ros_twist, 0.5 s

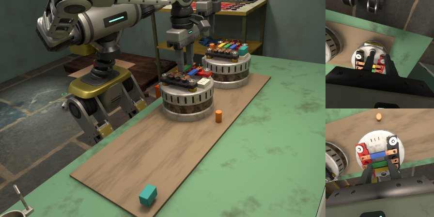R 433 -33 1010, 0 1 -100, 1 -100 -1, 42. L 360 246 1031, 0 0 -100, -2 100 0, 29. Base. Camera 890 -689 1338, -56 64 -52, 79 61 -10

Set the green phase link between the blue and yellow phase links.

right_twist: {linear: {x: 0.000, y: 0.001, z: -0.017}, angular: {x: -0.01, y: 0.00, z: -0.01}}
right_gripper: {position: 0.036}
left_twist: {linear: {x: 0.000, y: 0.000, z: 0.000}, angular: {x: 0.00, y: 0.00, z: 0.00}}
left_gripper: {position: 0.029}
cmd_vel: {linear: {x: 0.000, y: 0.000}, angular: {z: 0.000}}
